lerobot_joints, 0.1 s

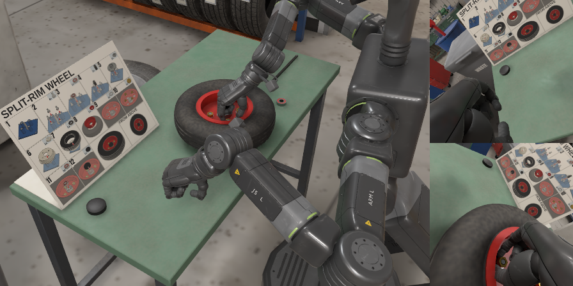R joints 108 24 -106 120 -121 59 -107, 412 32 83, 0 0 -100, 82 58 0, 5, tips 16 34 123, 15 64 125, 6 44 74, -10 40 66, -21 39 60. L joints 101 100 -79 126 82 -71 28, 372 423 168, 0 0 -100, -100 0 0, 9, tips 18 -30 106, 18 -65 108, 6 -43 74, -10 -40 66, -22 -39 59. Torso joints 249. Base. Camera 43 1039 940, 29 -69 -66, -92 -39 0
{"right_j1.pos": 108.4, "right_j2.pos": 23.8, "right_j3.pos": -105.9, "right_j4.pos": 120.0, "right_j5.pos": -120.7, "right_j6.pos": 58.8, "right_j7.pos": -106.8, "right_grip.pos": 5, "right_thumb_x.pos": 16.1, "right_thumb_y.pos": 33.9, "right_thumb_z.pos": 123.5, "right_index_x.pos": 15.4, "right_index_y.pos": 64.1, "right_index_z.pos": 125.4, "right_middle_x.pos": 6.3, "right_middle_y.pos": 43.7, "right_middle_z.pos": 74.2, "right_ring_x.pos": -9.8, "right_ring_y.pos": 40.1, "right_ring_z.pos": 66.1, "right_little_x.pos": -21.3, "right_little_y.pos": 39.3, "right_little_z.pos": 59.9, "left_j1.pos": 101.1, "left_j2.pos": 99.7, "left_j3.pos": -79.3, "left_j4.pos": 125.5, "left_j5.pos": 82.3, "left_j6.pos": -71.2, "left_j7.pos": 27.6, "left_grip.pos": 10, "left_thumb_x.pos": 17.6, "left_thumb_y.pos": -29.5, "left_thumb_z.pos": 106.2, "left_index_x.pos": 17.9, "left_index_y.pos": -64.6, "left_index_z.pos": 107.7, "left_middle_x.pos": 6.4, "left_middle_y.pos": -43.3, "left_middle_z.pos": 74.0, "left_ring_x.pos": -9.8, "left_ring_y.pos": -40.4, "left_ring_z.pos": 66.2, "left_little_x.pos": -21.5, "left_little_y.pos": -38.8, "left_little_z.pos": 59.4, "t1.pos": 248.5, "forward.pos": 0.0, "left.pos": 0.0, "turn_left.pos": 0.0}

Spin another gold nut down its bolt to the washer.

{"right_j1.pos": 109.5, "right_j2.pos": 26.0, "right_j3.pos": -107.1, "right_j4.pos": 120.3, "right_j5.pos": -119.9, "right_j6.pos": 57.2, "right_j7.pos": -108.3, "right_grip.pos": 7, "right_thumb_x.pos": 15.8, "right_thumb_y.pos": 31.3, "right_thumb_z.pos": 124.0, "right_index_x.pos": 15.4, "right_index_y.pos": 62.7, "right_index_z.pos": 125.1, "right_middle_x.pos": 6.8, "right_middle_y.pos": 43.8, "right_middle_z.pos": 74.0, "right_ring_x.pos": -9.9, "right_ring_y.pos": 40.2, "right_ring_z.pos": 66.0, "right_little_x.pos": -21.1, "right_little_y.pos": 38.8, "right_little_z.pos": 59.5, "left_j1.pos": 101.3, "left_j2.pos": 99.5, "left_j3.pos": -79.1, "left_j4.pos": 125.7, "left_j5.pos": 82.4, "left_j6.pos": -71.6, "left_j7.pos": 27.8, "left_grip.pos": 10, "left_thumb_x.pos": 17.5, "left_thumb_y.pos": -29.9, "left_thumb_z.pos": 106.3, "left_index_x.pos": 17.9, "left_index_y.pos": -63.7, "left_index_z.pos": 107.7, "left_middle_x.pos": 6.4, "left_middle_y.pos": -43.3, "left_middle_z.pos": 74.2, "left_ring_x.pos": -9.9, "left_ring_y.pos": -40.3, "left_ring_z.pos": 65.6, "left_little_x.pos": -21.5, "left_little_y.pos": -39.0, "left_little_z.pos": 58.7, "t1.pos": 247.6, "forward.pos": 0.0, "left.pos": 0.1, "turn_left.pos": 0.0}
